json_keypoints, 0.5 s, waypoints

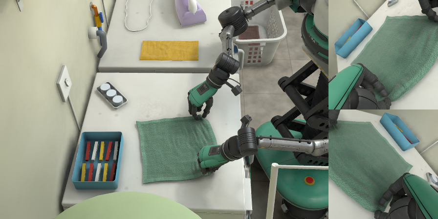R 594 63 16, 0 0 -100, 100 6 0, 2, tips 15 35 124, 16 60 126, 6 44 74, -10 40 66, -22 39 59. L 648 280 14, 0 0 -100, -81 58 0, 0, tips 16 -39 122, 17 -55 123, 6 -44 66, -9 -40 59, -21 -40 53. Camera 965 990 1166, -17 -65 -74, -95 32 -7
{"right": {"points": [594.3, 62.9, 136.4, 583.2, 62.3, 16.4, 605.5, 63.7, 16.4], "thumb": [15.0, 34.5, 124.4], "index": [15.7, 60.2, 125.5], "middle": [6.1, 43.5, 74.3], "ring": [-9.9, 40.0, 65.7], "little": [-21.6, 39.1, 59.4]}, "left": {"points": [647.8, 279.9, 134.3, 640.0, 285.6, 14.3, 656.2, 273.9, 14.3], "thumb": [16.4, -38.9, 121.8], "index": [16.8, -54.6, 122.9], "middle": [6.5, -43.6, 66.1], "ring": [-9.5, -40.2, 58.8], "little": [-21.2, -40.4, 53.2]}}

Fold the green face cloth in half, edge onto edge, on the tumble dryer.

{"right": {"points": [599.7, 63.3, 133.9, 589.2, 62.7, 14.0, 609.5, 63.9, 13.9], "thumb": [15.3, 42.6, 124.3], "index": [17.1, 50.3, 125.2], "middle": [5.8, 43.6, 73.9], "ring": [-10.0, 40.6, 65.9], "little": [-21.1, 39.1, 59.0]}, "left": {"points": [651.9, 275.4, 132.1, 644.2, 281.7, 12.1, 660.6, 269.9, 12.1], "thumb": [19.5, -68.6, 107.6], "index": [22.1, -27.1, 108.1], "middle": [6.5, -44.6, 63.2], "ring": [-10.0, -41.6, 56.7], "little": [-21.2, -41.4, 51.5]}}
